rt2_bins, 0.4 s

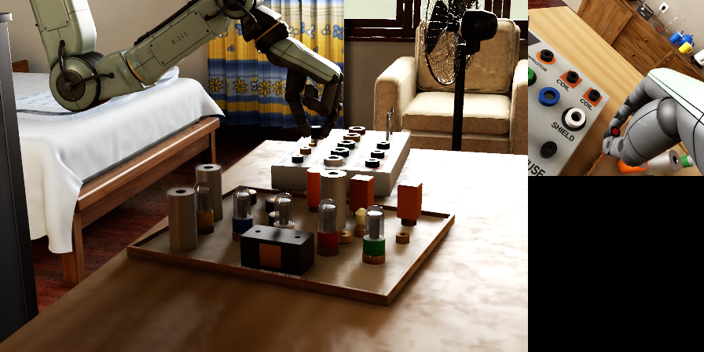R 592 44 128, 1 0 -100, 99 12 1, 4, tips 19 40 148, 21 71 149, 8 54 76, -13 51 67. Camera 911 -1252 433, -29 91 -28, 95 30 -2

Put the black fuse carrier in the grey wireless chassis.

0 97 162 121 127 129 142 255 128 128 128 128 128 128 128 128 128 128 128 128
